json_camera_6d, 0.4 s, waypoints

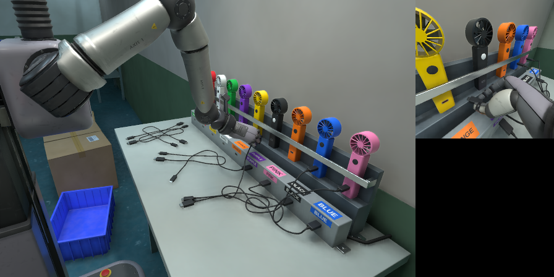R 155 4 831, 43 36 83, 80 26 -53, 3, tips 13 28 105, 13 49 106, 5 37 56, -8 35 51. Base. Camera 1269, 1 -90 -43
{"arm": {"position": [0.155, 0.004, 0.831], "rotation": [0.412, -0.894, 0.179, 0.804, 0.263, -0.534], "gripper": 0.003, "thumb": [0.013, 0.028, 0.105], "index": [0.013, 0.049, 0.106], "middle": [0.005, 0.037, 0.056], "ring": [-0.008, 0.035, 0.051]}, "base": [0.000, 0.000, 0.000]}

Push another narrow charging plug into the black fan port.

{"arm": {"position": [0.164, 0.002, 0.808], "rotation": [0.565, -0.824, 0.038, 0.576, 0.361, -0.734], "gripper": 0.000, "thumb": [0.013, 0.034, 0.104], "index": [0.014, 0.043, 0.104], "middle": [0.005, 0.037, 0.057], "ring": [-0.008, 0.035, 0.051]}, "base": [0.000, 0.000, 0.000]}
